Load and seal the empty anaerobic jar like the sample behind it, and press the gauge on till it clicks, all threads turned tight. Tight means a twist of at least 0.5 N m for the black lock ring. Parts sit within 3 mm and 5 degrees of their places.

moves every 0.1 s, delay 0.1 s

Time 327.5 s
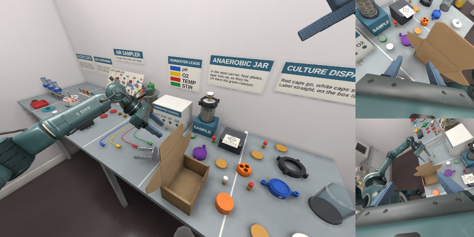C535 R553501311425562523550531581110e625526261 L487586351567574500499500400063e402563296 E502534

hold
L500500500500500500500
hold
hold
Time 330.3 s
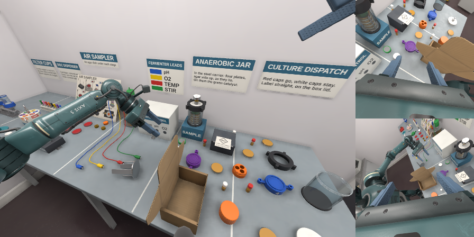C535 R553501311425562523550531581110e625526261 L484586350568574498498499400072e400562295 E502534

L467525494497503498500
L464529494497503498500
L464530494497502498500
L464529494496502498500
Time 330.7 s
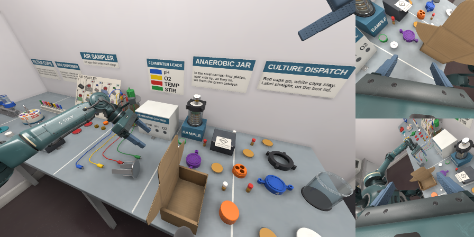C535 R553501311425562523550531581110e625526261 L468599348570571492494494400086e393568286 E502534

L463529494496503498500
L463529494496503498500
L464529494496503498500
L467526494497502498500
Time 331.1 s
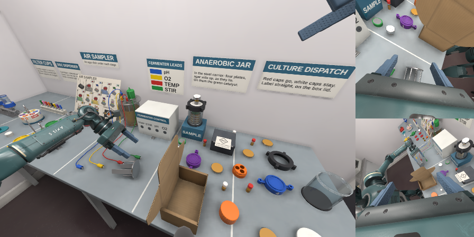C535 R553501311425562523550531581110e625526261 L452612346572568485489489401086e390571282 E502534

L472522495498502498500
L480516497498502499500
L489509498
L495504499
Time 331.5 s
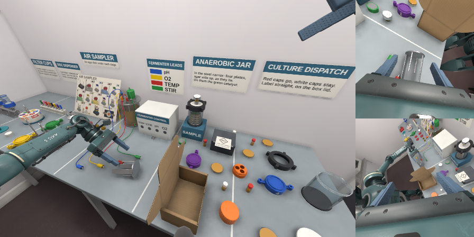C535 R553501311425562523550531581110e625526261 L444619344573566481487486402086e390573281 E502534

hold
hold
L500500500
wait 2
L502510498500500498500
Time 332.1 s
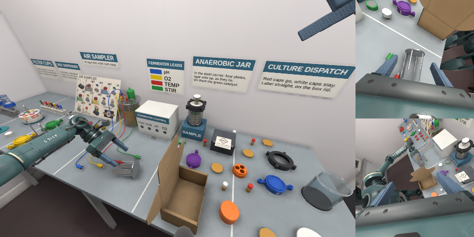C535 R553501311425562523550531581110e625526261 L443619344572566481487486402086e389573281 E502534

L503520496499500496500
L504525495
L504525495500500498500
L504526495
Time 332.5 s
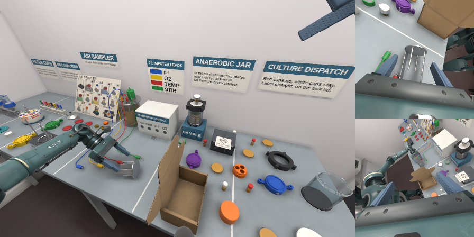C535 R553501311425562523550531581110e625526261 L444627342575563480486486402086e391576280 E502534

L503524496
L502518497
L501513498
L500507499
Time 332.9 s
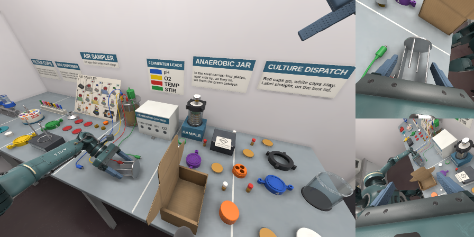C535 R553501311425562523550531581110e625526261 L445636341576563481486486402086e393581280 E502534

hold
hold
L501503499
L501505499
L501504499
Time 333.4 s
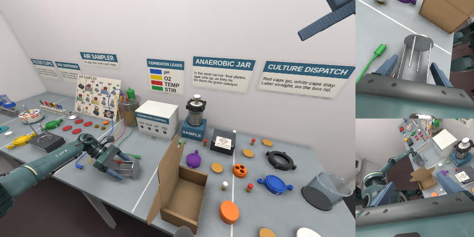C535 R553501311425562523550531581110e625526261 L445638341575563481486486402086e394581280 E502534

hold
hold
hold
L500500500500500500476
hold
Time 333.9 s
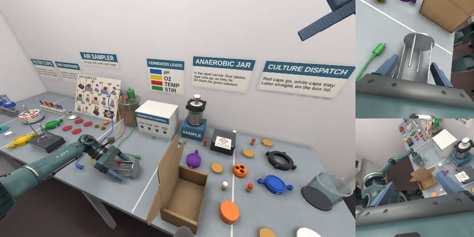C535 R553501311425562523550531581110e625526261 L446639340575563481486486402086e394582280 E502534

hold
hold
hold
hold
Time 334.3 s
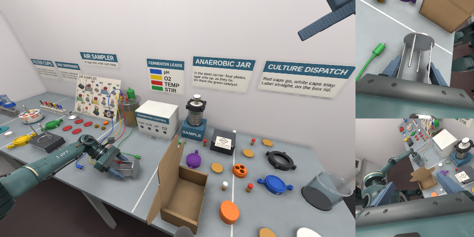C535 R553501311425562523550531581110e625526261 L446639340575563481486486402068e394582280 E502534

L500493500
L500480500
L501466501501501501500
L501457501503503504500
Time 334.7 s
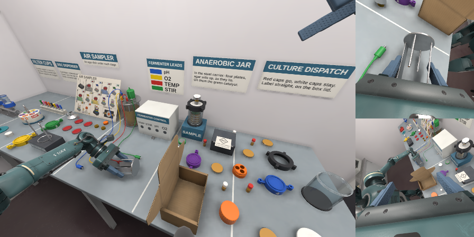C535 R553501311425562523550531581110e625526261 L446634340575563481486486402068e392580279 E502534

L503458500506505507500
L504467499509507510500
L505475499510508511500
L505478500510508512500
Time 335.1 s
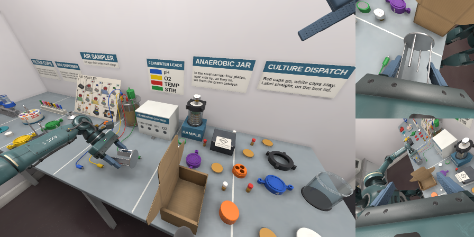C535 R553501311425562523550531581110e625526261 L447618340565574482479495402068e387573278 E502534

L505480500510508512500
L505480500511508512500
L505480501511508512500
L504480501510508513500
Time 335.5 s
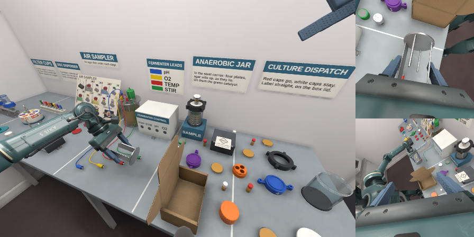C535 R553501311425562523550531581110e625526261 L449609340549587489468506405068e386567280 E502534

L505480500510508513500
L505479500510508512500e502485508
L505479501510508512500
L504479501510508512500
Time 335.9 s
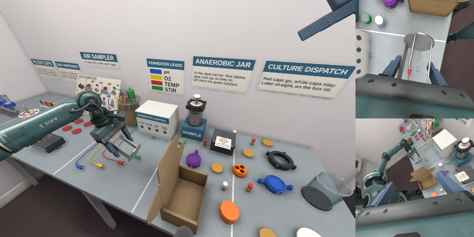C535 R553501311425562523550531581110e625526261 L451600340530595499455513412068e386561283 E502534

L505479501510508512500
L505478502510508512500
L505478501510508513500
L505479501510508513500
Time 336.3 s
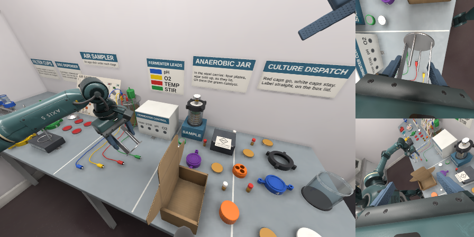C535 R553501311425562523550531581110e625526261 L453590341510599514441517421068e390554288 E502534

L505478501511508512500
L505477502511508512500
L505477502510508513500
L506478502510508513500e509483509
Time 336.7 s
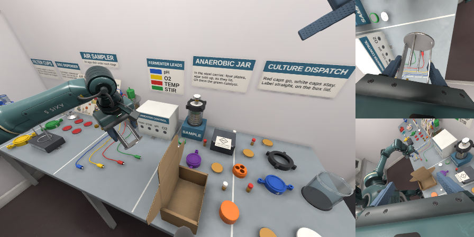C535 R553501311425562523550531581110e625526261 L455581341497596528430518431068e392551291 E502534

Re501499498 L506477502510509512500e508478507
L505476501510508512500e506476505
L506476501511508512500e507474504
L506477502511508512500e509471503
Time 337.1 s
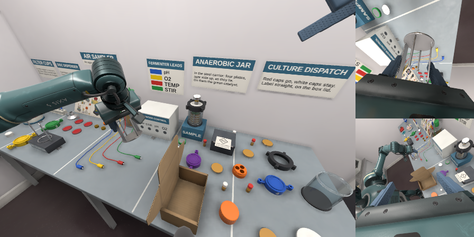C535 R553502311425562523550531581110e625526261 L457572342483588544419513443068e396542294 E502534

L506476502510508513500e509470502
L507475501510508513500e509470501
L506478501510507511500e508474499
L505481501508507510500e507477498
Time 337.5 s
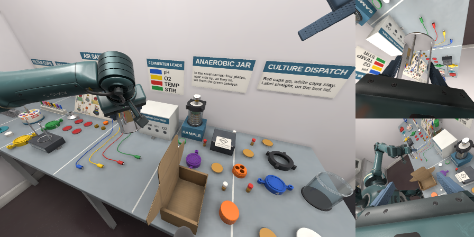C535 R553501311425562523550531581110e625526261 L460561342474576560411506455068e400529295 E502534

L504485501506505508500e506479497
L503490501504503504500e504484497
L501495500502501502500e502491498
L500498500e501496499
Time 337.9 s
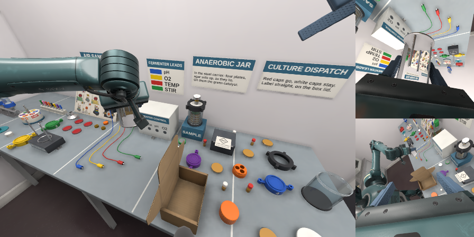C535 R553501311425562523550531581110e625526261 L461556343471568568408500461068e402521294 E502534

hold
hold
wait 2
B500499498
B501498492
